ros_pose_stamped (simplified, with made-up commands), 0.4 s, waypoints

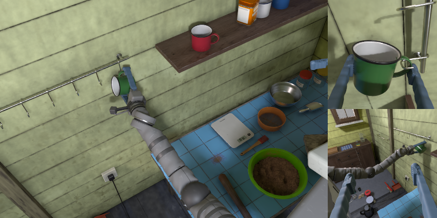R 240 -225 1389, 57 77 -29, 81 -59 3, 124. L 916 23 1112, 94 -35 -3, -9 -31 94, 115. Camera 57 478 2016, 52 -39 -76, -67 -74 -8
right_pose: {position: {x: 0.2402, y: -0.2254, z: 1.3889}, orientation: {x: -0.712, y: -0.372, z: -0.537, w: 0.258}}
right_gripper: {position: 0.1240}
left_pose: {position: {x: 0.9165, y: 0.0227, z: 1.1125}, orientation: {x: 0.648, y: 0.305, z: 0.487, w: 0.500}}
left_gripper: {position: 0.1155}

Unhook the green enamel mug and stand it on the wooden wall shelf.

right_pose: {position: {x: 0.2401, y: -0.2253, z: 1.3889}, orientation: {x: -0.712, y: -0.372, z: -0.537, w: 0.258}}
left_pose: {position: {x: 0.8321, y: 0.0256, z: 1.1541}, orientation: {x: 0.686, y: 0.184, z: 0.483, w: 0.512}}
left_gripper: {position: 0.1057}
